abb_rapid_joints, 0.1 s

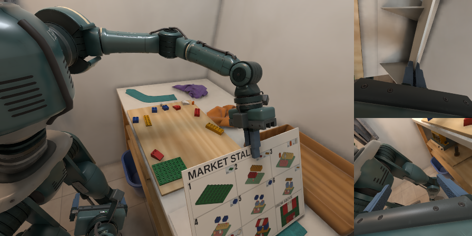R joints 3 37 -43 109 -86 75 -66, 191 -40 851, -48 77 -42, 87 36 -35, 110. L joints 91 22 -94 69 100 -57 -104, 617 27 1049, 26 -44 -86, 44 -74 51, 3. Torso joints 463. Base. Camera 413 -305 1361, -2 82 -57, 99 8 8
T_ROB_R: MoveAbsJ [3.1,37.4,-43.4,109.3,-85.7,75.4,-66.5], vmax, fine, tool0;
T_ROB_R: g_MoveTo 110.0;
T_ROB_L: MoveAbsJ [90.9,21.7,-93.6,69.0,99.6,-57.4,-104.2], vmax, fine, tool0;
T_ROB_L: g_MoveTo 2.7;
Set_torso [462.6];
Set_base [0.0,0.0,0.0];

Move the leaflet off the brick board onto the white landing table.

T_ROB_L: MoveAbsJ [90.9,21.7,-93.7,69.2,99.5,-57.3,-104.1], vmax, fine, tool0;
T_ROB_L: g_MoveTo 42.7;
Set_base [-0.3,0.0,0.0];
